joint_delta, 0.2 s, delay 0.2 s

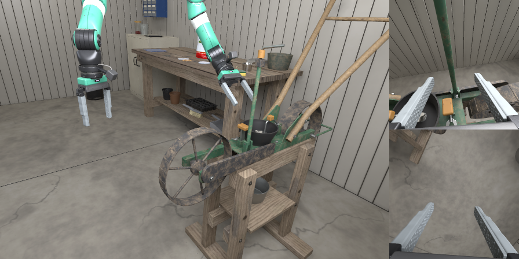R joints 0 2 53 0 -54 127, 226 -200 822, 3 0 -100, 79 -61 2, 80. L joints 80 -17 47 -81 45 -144, 190 311 870, 76 33 -56, 39 -92 0, 80. Torso joints 612. Base. Camera 996 12 1133, -90 13 -42, 13 99 4

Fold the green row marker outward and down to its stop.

R500504488500507500500 L499439645416492619500 T478 B500500500
